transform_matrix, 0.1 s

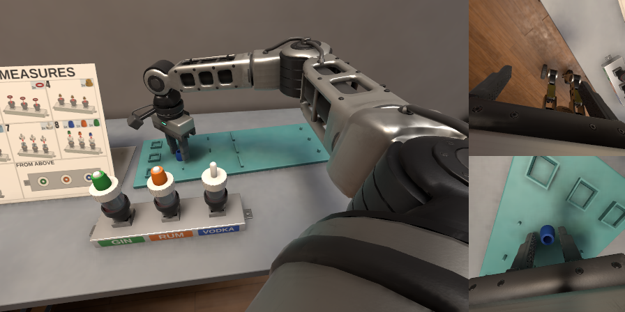R 512 -285 916, 0 0 -100, 100 9 0, 37. L 452 250 1179, 0 0 -100, 0 -100 0, 110. Base. Head -47 41. Camera 97 -62 1284, 51 -56 -65, -74 -68 0
right matrix: -0.086 0.996 -0.003 0.512 0.996 0.086 -0.002 -0.285 -0.002 -0.003 -1.000 0.916; gripper: 0.037
left matrix: 1.000 0.001 0.000 0.452 0.001 -1.000 -0.001 0.250 0.000 0.001 -1.000 1.179; gripper: 0.110
base: 0.000 0.000 0.000
head: -0.826 0.709

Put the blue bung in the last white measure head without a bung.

right matrix: -0.085 0.996 -0.001 0.512 0.996 0.085 -0.002 -0.285 -0.002 -0.002 -1.000 0.908
left matrix: 1.000 0.001 0.000 0.452 0.001 -1.000 -0.001 0.251 0.000 0.001 -1.000 1.179
